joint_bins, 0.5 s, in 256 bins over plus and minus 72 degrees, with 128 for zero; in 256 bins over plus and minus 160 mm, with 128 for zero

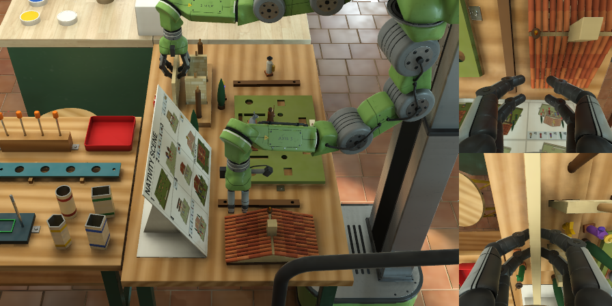R joints 6 51 13 26 145 109 -41, 682 -261 107, 0 0 -100, -100 0 0, 7, tips 18 -11 145, 18 12 145, -18 12 145, -18 -11 145. L joints 14 -14 59 60 50 -135 -54, 480 297 90, -1 1 -100, 1 100 1, 34, tips 18 25 146, 18 -25 146, -18 -25 146, -18 25 146. Torso joints 760. Base. Camera 518 1376 1383, -1 -70 -71, -100 1 1

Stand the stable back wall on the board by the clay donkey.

128 126 130 129 127 130 127 0 128 133 125 128 122 122 128 121 122 128 135 122 128 128 128 128 128 128 128 67 128 128 128 128 128 128 128 128 128 128 128 128 128 128 128 128
